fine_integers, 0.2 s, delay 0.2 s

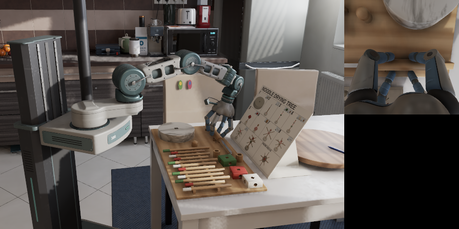R 454 460 788, -24 -16 -96, 19 96 -20, 56, tips 0 -38 158, 38 0 157, 0 38 157, -37 0 157. Base. Camera 816 -1087 1439, -34 88 -34, 93 36 1
45419,45963,78789,-3074,-28876,2672,5617,0,-3759,15766,3774,0,15737,0,3758,15740,-3731,0,15745,0,0,0

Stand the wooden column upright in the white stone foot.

45366,45904,78542,-3104,-28850,2705,4439,0,-3330,15776,3274,0,15737,0,2976,15745,-2898,0,15750,3,0,-3
